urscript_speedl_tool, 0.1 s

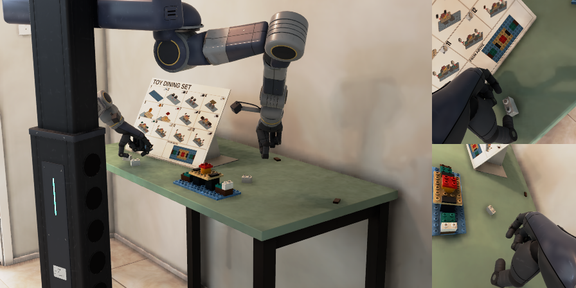R 136 525 1919, 0 100 0, -3 0 100, 25, tips 16 19 107, 17 74 108, 6 43 74, -10 40 66, -21 39 59. L -293 626 2295, 0 100 0, -92 0 -40, 27, tips 16 -18 106, 16 -76 108, 7 -44 74, -10 -40 66, -21 -39 59. Base. Camera 1413, 0 24 97, 100 1 0

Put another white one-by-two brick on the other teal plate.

speedl(in_tool([0.000, 0.000, 0.000, 0.00, 0.00, 0.00]), a=5) # right
rq_move(189) # right
set_thumb([0.000, 0.000, 0.000]) # right
set_index([0.000, 0.000, 0.000]) # right
set_middle([0.000, 0.000, 0.000]) # right
set_ring([0.000, 0.000, 0.000]) # right
set_little([0.000, 0.000, 0.000]) # right
speedl(in_tool([-0.005, -0.007, 0.037, 0.00, 0.00, 0.00]), a=5) # left
rq_move(184) # left
set_thumb([0.000, 0.000, 0.000]) # left
set_index([0.000, 0.000, 0.000]) # left
set_middle([0.000, 0.000, 0.000]) # left
set_ring([0.000, 0.000, 0.000]) # left
set_little([0.000, 0.000, 0.000]) # left
set_base([0.000, 0.000, 0.00])
